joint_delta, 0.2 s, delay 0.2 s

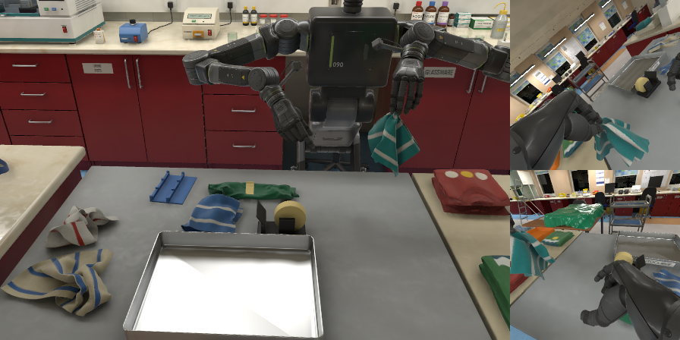R joints 57 67 -57 123 66 -46 70, 453 -157 967, 0 64 -77, 100 1 0, 42, tips 15 8 125, 15 86 126, 6 44 74, -10 40 66, -22 39 60. L joints 88 39 -70 123 46 -78 62, 492 60 1077, 32 -11 -94, -88 32 -34, 0, tips 15 -39 126, 21 -52 126, 4 -51 126, -13 -47 122, -28 -49 109. Torso joints 276. Base. Camera 1579 -262 1520, -86 -4 -51, -5 100 0

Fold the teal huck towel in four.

R500499500499500500500500t500501500m500500500r500500500l500500500 Lt502481493i499512496m500504498r500499500l500500500 B500500500
